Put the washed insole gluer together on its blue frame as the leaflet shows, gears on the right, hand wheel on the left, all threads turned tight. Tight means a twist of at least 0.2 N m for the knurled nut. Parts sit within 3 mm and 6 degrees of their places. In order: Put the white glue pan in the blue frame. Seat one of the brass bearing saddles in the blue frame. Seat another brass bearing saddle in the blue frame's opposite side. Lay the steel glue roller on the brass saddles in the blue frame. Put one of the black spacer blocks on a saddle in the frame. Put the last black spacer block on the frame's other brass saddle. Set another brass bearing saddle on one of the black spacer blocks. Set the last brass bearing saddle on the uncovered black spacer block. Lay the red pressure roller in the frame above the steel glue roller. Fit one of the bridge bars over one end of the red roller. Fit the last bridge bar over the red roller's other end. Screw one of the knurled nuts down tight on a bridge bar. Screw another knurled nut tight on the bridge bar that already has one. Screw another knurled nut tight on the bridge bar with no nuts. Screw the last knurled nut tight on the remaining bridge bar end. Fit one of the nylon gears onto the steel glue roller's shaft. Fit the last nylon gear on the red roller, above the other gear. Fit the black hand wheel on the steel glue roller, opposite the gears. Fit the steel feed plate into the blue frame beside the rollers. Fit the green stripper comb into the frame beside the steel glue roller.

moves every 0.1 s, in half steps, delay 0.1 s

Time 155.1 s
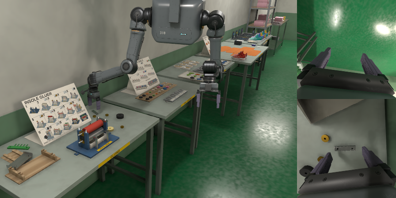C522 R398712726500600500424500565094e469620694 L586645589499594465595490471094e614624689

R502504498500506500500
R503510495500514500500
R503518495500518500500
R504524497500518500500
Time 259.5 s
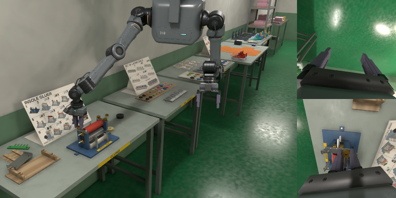C522 R403688601500600500404500527023e452588654 L586645589499594465595490471094e614624689

hold
hold
R500498500500492500500
R500500500500456500500
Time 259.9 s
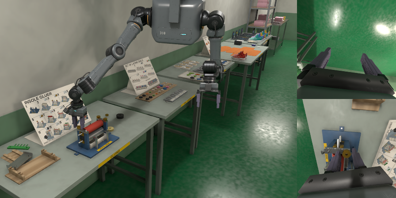C522 R403688601500600500403500525036e452588654 L586645589499594465595491471094e614624689

R500500500500418500500e514524512
R500500502500402500500
R500500500500398498500
R500500498500398500500
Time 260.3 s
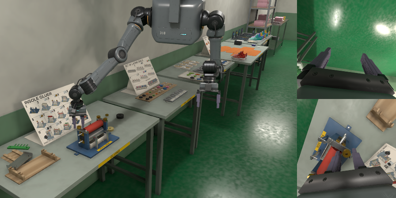C522 R403688601500600500406500466036e455592656 L586645589499594465595490471094e614624689

R500500500500398500500
R502502502500398498500e506536531
R500502500500400500500
R498500500500400500500
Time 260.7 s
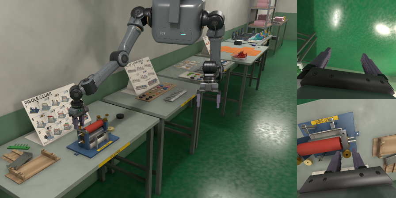C522 R403688601500600501467501406036e457600663 L586645589499594465595491471094e614624689

R500500500498398498500
R500500500498398498500
R500500500500400500500
R498500498500400500500
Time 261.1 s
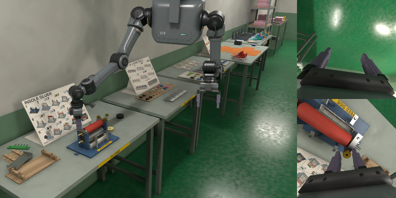C522 R403688601500600500535500406036e456604668 L586645589499594465595491471094e614624689

R500500500500400498500
R500500502500400498500
R500500500498400500500
R498500498498400500500
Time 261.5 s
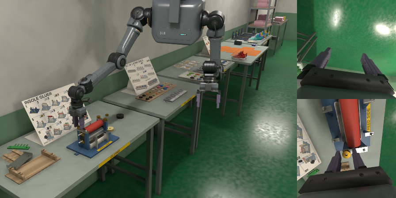C522 R403688601500600501591500458036e452605672 L586645589499594465595491471094e614624689

R500500500500400498500
R500498500500400498500
R500500500500400500500
R500500500500398500500
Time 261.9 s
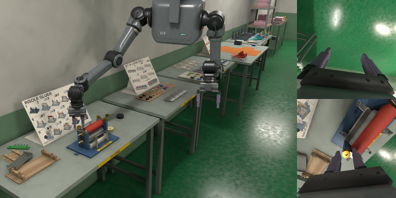C522 R403688601500600500590500543036e445601672 L586645589499594465595491471094e614624689

R500498498500400498500
R500500500500400498500
R500500500500400498500
R500500500500400500500
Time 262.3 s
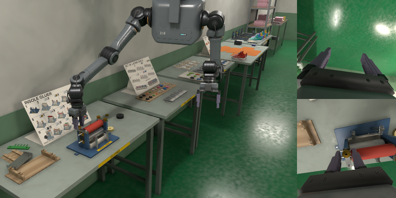C522 R403688601500600500533500594036e439594669 L586645589499594465595490471094e614624689

R500498498500400500500
R500500500500398500500
R500500500500406498500
R500500502500444498500
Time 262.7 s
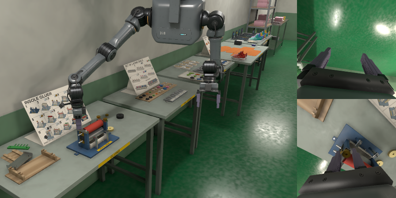C522 R403688601500600500459500591036e437588665 L586645589499594465595490471094e614624689

R500498500500480500500
hold
R500500498500500500474
hold
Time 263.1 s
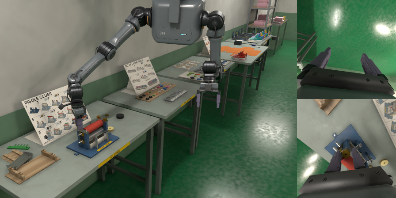C522 R403688601500600500451500587036e437588665 L586645589499594465595490471094e614624689

hold
hold
hold
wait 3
R500500502500546500500
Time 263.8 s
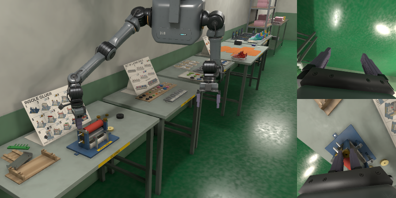C522 R403688601500600500451500587023e437587664 L586645589499594465595490471094e614624689

R500500502500590500500
R500500500500602500500e510528521
R500500500500604500500
R500500500500606500500
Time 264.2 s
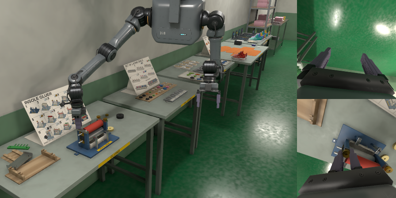C522 R403688601500600500502500600023e438591667 L586644589499594465595491471094e614624689

R500500502500606500500
R500500502500604500500
R500500502502604500500
R500500502502604500500
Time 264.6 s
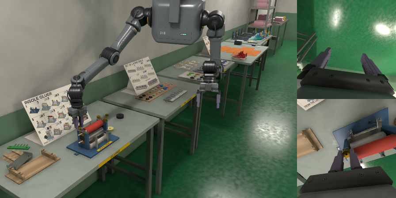C522 R403688601500600500574500567023e442598671 L586645589499594465595490471094e614624689

R500500502500604500500
R500500502500604500500
R500500502502604500500
R500502502500604500500
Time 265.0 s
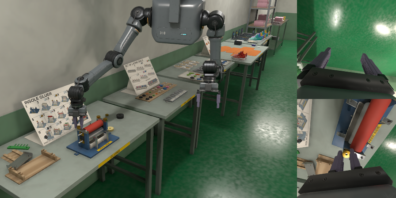C522 R403688601500600500599500483023e449603672 L586645589499594465595490471094e614624689

R500502502500604500500
R500502502500604498500
R502502502500604498500
R502502502500604500500
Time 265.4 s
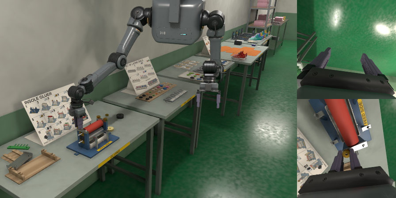C522 R403688601500600500556500417023e454604670 L586645589499594465595490471094e614624689

R502502502500604500500
R500502502500604500500
R500502502500604500500
R500502502500604500500
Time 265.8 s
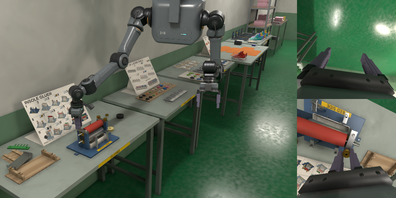C522 R403688601500600500479500402023e457601664 L586645589499594465595490471094e614624689

R502502502500604500500
R502502502500604500500
R500502502500604500500
R500502502500604498500
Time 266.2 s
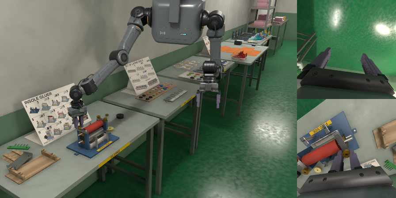C522 R403688601500600500420500440023e456596659 L586645589499594465595490471094e614624689

R500502502500596500513
R502502500500558500500
R502502500500518500500
hold
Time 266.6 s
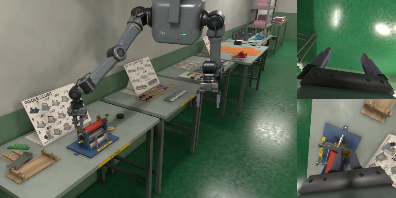C522 R403688601500600500400500502023e454590655 L586645589499594465595491471094e614624689

hold
R498498500
R498498500500492500500
R500500500500456500500
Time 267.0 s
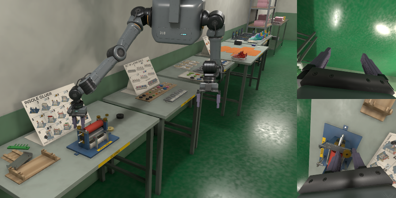C522 R403688601500600500400500501036e454590655 L586645589499594465595490471094e614624689

R500500500500418500500e511526514
R500500500500402500500
R500500500500398500500
R500500498500398498500
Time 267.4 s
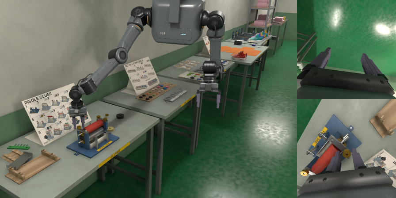C522 R403688601500600500418500443036e456596659 L586645589499594465595490471094e614624689

R500500500500400498500
R498500500500400500500
R500502500500398500500
R500500500498398500500
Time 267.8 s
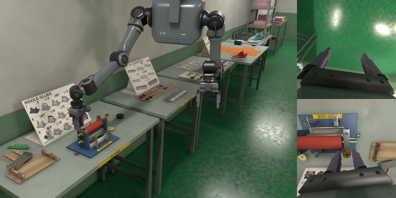C522 R403688601500600501473501404036e456600663 L586645589499594465595491471094e614624689

R500500500498400498500
R500500502500400498500
R498498500500400500500
R500500498500400500500
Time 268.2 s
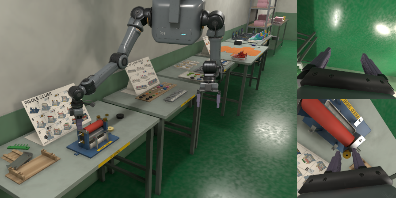C522 R403688601500600500558500418036e454604670 L586645589499594465595491471094e614624689

R500502500500400498500
R500500500498400498500
R498500500498398500500
R500500500500398500500
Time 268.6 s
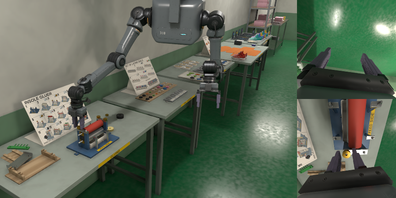C522 R403688601500600500596500473036e450604672 L586645589499594465595491471094e614624689

R500498498500400498500
R500498500500400498500
R500500500500400500500
R500500500500400500500
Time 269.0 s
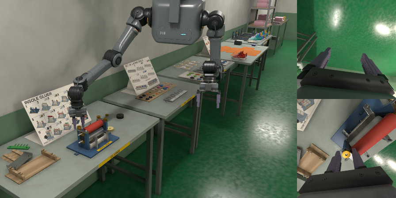C522 R403688601500600500582500558036e443599672 L586645589499594465595491471094e614624689

R500500500500400498500
R500500500500400498500
R500498500500406500500
R500500500500442500500
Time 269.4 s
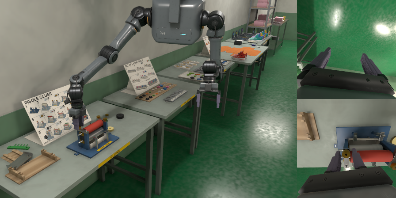C522 R403688601500600500527500596036e439594669 L586645589499594465595491471094e614624689

hold
R500500500
R500500500500500500474
hold
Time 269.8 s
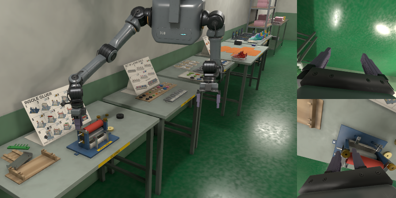C522 R403688601500600500501500600036e438591667 L586645589499594465595490471094e614624689

hold
hold
hold
hold
hold
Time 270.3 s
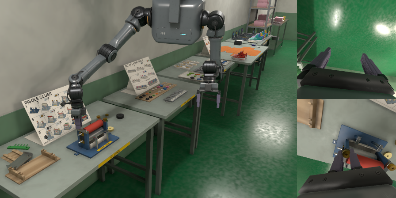C522 R403688601500600500501500600023e438591667 L586645589499594465595490471094e614624689

hold
R500500502500546500500
R500498502500592500500
R500498502500606500500
R500498502502608500500
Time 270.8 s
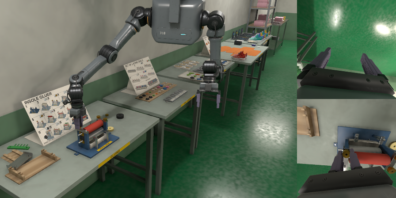C522 R403688601500600500544500590023e440596670 L586645589499594465595490471094e614624689

R500498502502608500500
R500498502500608500500
R500500502500608500500
R500500502500608500500
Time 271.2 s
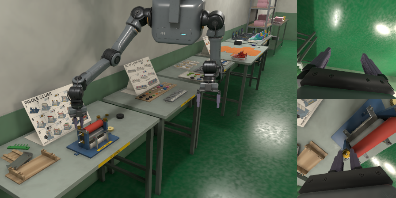C522 R403688601500600500596500528023e445601672 L586644589499594465595490471094e614624689

R500500502500608500500
R500500502500608498500
R500500502500608498500
R500500502500608500500
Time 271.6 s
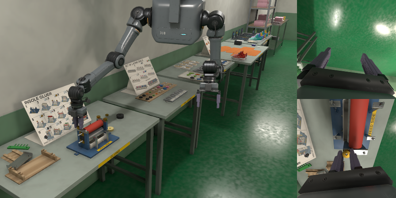C522 R403688601500600500586500449023e451604672 L586645589499594465595490471094e614624689

R502500502500608500500
R502500502500608500500
R502500502500608498500
R500500502500610498500
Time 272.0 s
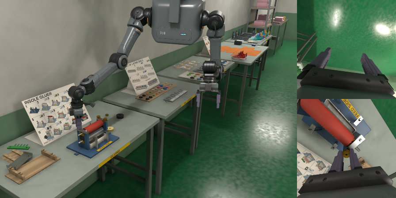C522 R403688601500600500521500402023e456604668 L586645589499594465595490471094e614624689

R500500502500608498500
R500500502500608500500
R500500502502608500500
R500500502502608500500
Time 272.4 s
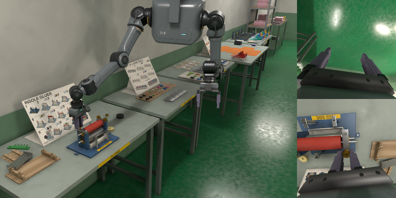C522 R403688601500600500442500419023e456598661 L586645589499594465595490471094e614624689

R500500502500606500500
R500500502500598500513
R502500502500560500500
R502500502500520500500
